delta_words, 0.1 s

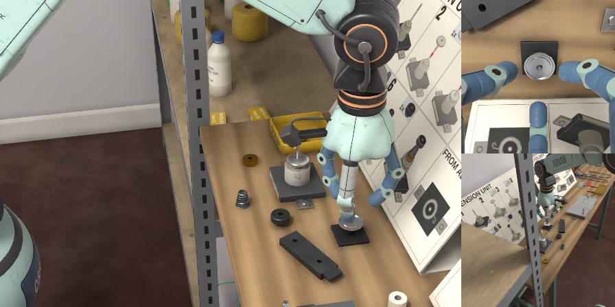R 149 639 826, 0 100 0, 36 0 93, 42, tips 0 -29 147, 25 15 147, -25 15 146. Camera 703, -2 56 83, 100 3 0

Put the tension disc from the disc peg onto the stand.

R left 2 down 24 away 1 tipaway 0 open 1t500500500i501500500m500500500
